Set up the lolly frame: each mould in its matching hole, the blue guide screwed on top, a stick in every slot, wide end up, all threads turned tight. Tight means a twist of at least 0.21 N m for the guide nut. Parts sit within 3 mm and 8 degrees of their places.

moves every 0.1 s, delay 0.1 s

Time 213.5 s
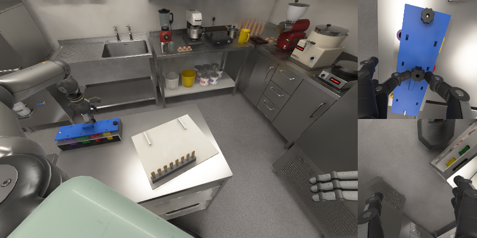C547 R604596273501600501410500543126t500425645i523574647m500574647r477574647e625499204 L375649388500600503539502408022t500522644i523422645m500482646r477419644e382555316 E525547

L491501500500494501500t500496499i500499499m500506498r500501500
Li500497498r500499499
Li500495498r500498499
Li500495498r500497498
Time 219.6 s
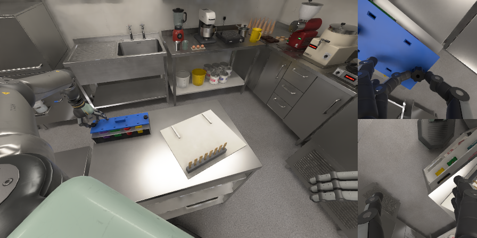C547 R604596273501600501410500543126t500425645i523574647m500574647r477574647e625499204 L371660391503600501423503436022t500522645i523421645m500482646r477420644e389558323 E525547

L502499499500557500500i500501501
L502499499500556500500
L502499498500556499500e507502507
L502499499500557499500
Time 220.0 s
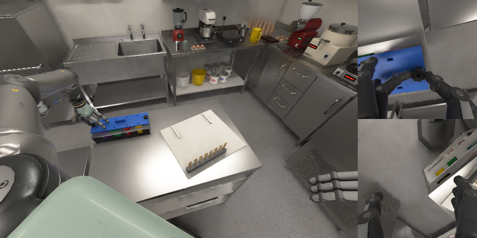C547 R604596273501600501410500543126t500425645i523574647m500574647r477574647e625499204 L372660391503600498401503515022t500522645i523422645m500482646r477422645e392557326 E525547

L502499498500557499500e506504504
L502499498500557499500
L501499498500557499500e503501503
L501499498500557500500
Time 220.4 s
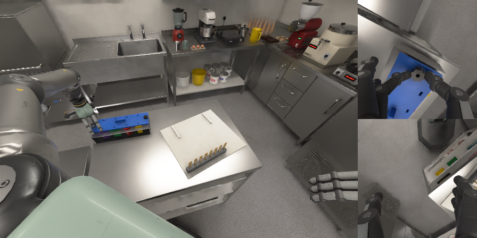C547 R604595273501600501410500543126t500425645i523574647m500574647r477574647e625499204 L372660390501600496447504585022t500521645i523422646m500482646r477422645e394558327 E525547

L501499498501557500500e498502498
L501499498500556499500
L500500498500556499500
L500499498500557499500e496498497
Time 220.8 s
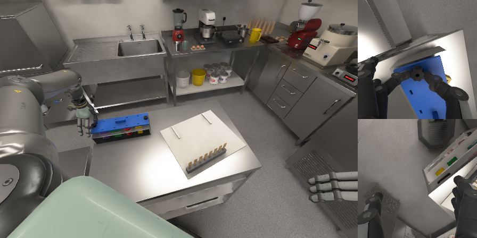C547 R604597273501600501410500543126t500425645i523574647m500574647r477574647e625500204 L372661390498600497541503591021t500520644i523422646m500481646r477422645e393558326 E525547

L500499498500556500500
L500499499500556500500
L500499499500552499500
L500499499500533499500
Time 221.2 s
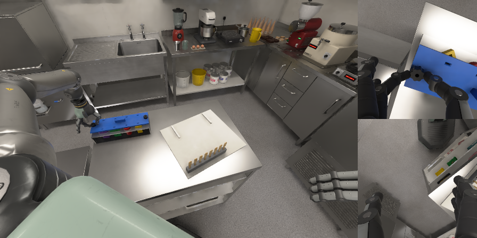C547 R604595273501600501410500543126t500425645i523574647m500574647r477574647e624499204 L372660390496600499591504541021t500520645i523422646m500481646r477422645e391556325 E525547

hold
hold
hold
Lt500492497m500515495
L501499500501497500500t500497499m500505499
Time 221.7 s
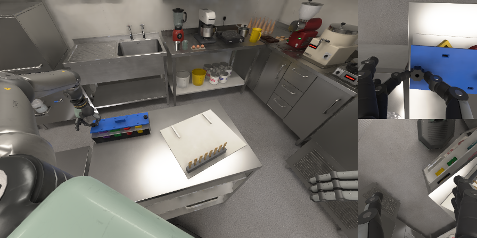C547 R604596273501600501410500543126t500425645i523574647m500574647r477574647e624499204 L372660390497600499598503522021t500520645i523422646m500481646r477422645e390555324 E525547

L500499500501494499500t500501500m500499500
L500499500500492498500
L500499500500488498500t500501500
L500499499501481499500t500501500m500500499
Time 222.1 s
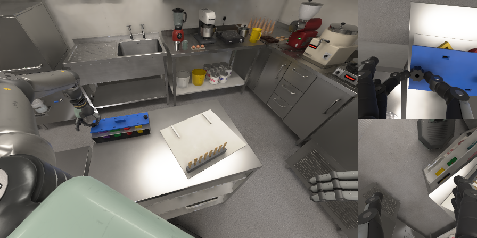C547 R604596273501600501410500543126t500425645i523574647m500574647r477574647e624499204 L372660390499600500595501530025t500522645i523422646m500478647r477422645e390556325 E525547

L500499498501467499500t500503500m500498500
L500499498500453500500t500505500i500492496m500495500r500492496
L501498498500447501500t500505500i500486492r500486492
L502498498500447501500i500483489m500497500r500484491
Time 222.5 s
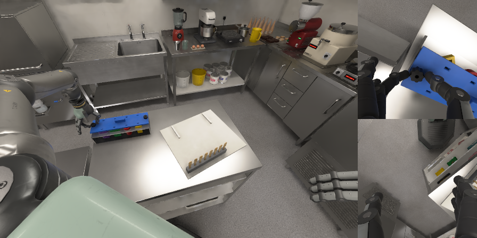C547 R604595273501600501410500543126t500425645i523574647m500574647r477574647e625499204 L372660390500600500564500577031t500525645i523419644m500476646r477419644e390557324 E525547

L501498498500446501500i500484489r500487491
L501499498500446501500i500488491r500488491
L501499499501446501500i500492494r500495495
L501498499501447500500r500492493
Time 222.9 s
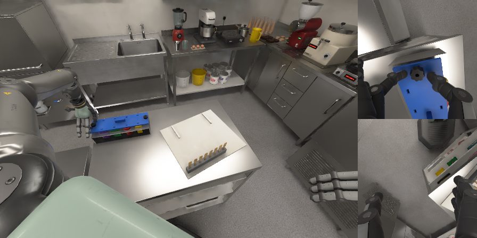C547 R604596273501600501410500543126t500425645i523574647m500574647r477574647e624499204 L372660390500600500488500599036t500527645i523401632m500474646r477404635e389559323 E525547

L501498499500447500500i500498498
L501499499500446501500r500493494
L501499499500446501500r500496496
L501498499500446500500i500497497
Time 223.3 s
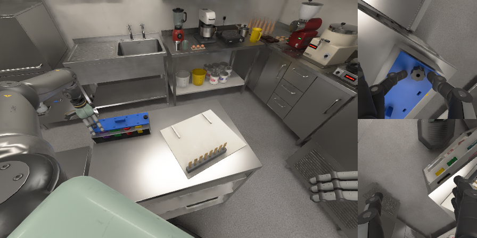C547 R604595273501600501410500543126t500425645i523574647m500574647r477574647e625499204 L372660391500600500426500567036t500527645i523399631m500474646r477399631e390561324 E525547

L501498499500447500500i500497498r500500499
L501499499500446501500
L500499499500445501500i500497497
L500498499501447501500r500499500
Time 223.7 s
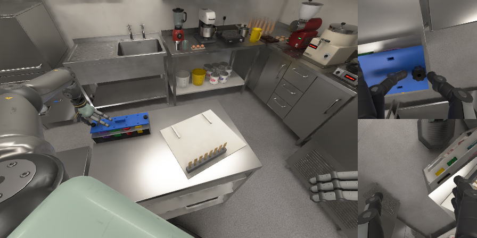C547 R604596273501600501410500543126t500425645i523574647m500574647r477574647e624499204 L372660391500600500400500491036t500527645i523399631m500474646r477398629e391563324 E525547

L500498498500447501500i500499499r500500501
L500498498500446500500r500500501
L501499499501446500500
L500499498500446501500
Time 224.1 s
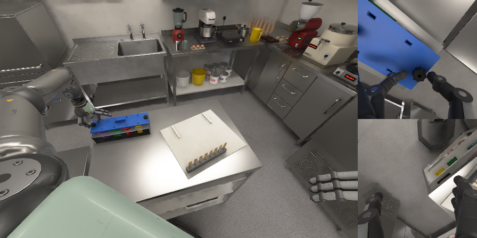C547 R604596273501600501410500543126t500425645i523574647m500574647r477574647e624499204 L372660391500600500446500416036t500527645i523397629m500474646r477397629e391566324 E525547

L500498498500446501500
L500498498500446500500t500498500m500501500
L500499498501446500500m500503500e500501501
L501499498501446501500t500494499i500504503m500509498r500501501
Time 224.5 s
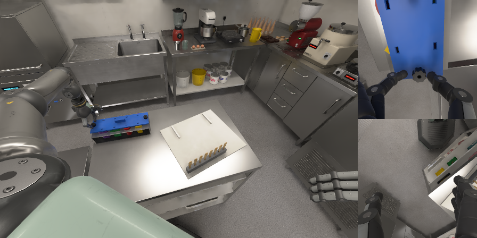C547 R604596273501600501410500543126t500425645i523574647m500574647r477574647e624499204 L371660391500600500515500401036t500527645i523397629m500474646r477398630e392567324 E525547

L500498498500446501500t500498500i500500501m500502500r500499499
L500498497500449500500t500495500m500503500
L501499498500468500500t500501500i500498498m500502501
Lm500503501
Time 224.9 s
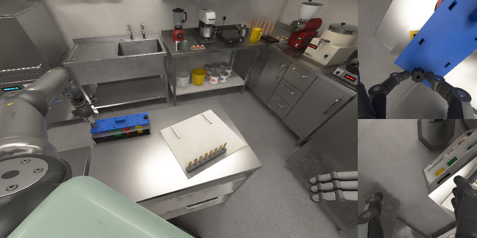C547 R604596273501600501410500543126t500425645i523574647m500574647r477574647e625499204 L371660390500600500585500447027t500524645i523399630m500479646r477399631e392568324 E525547

Lm500504500
L501498498m500505500
Lm500501500
Lt500494499i500501501m500509497r500500499
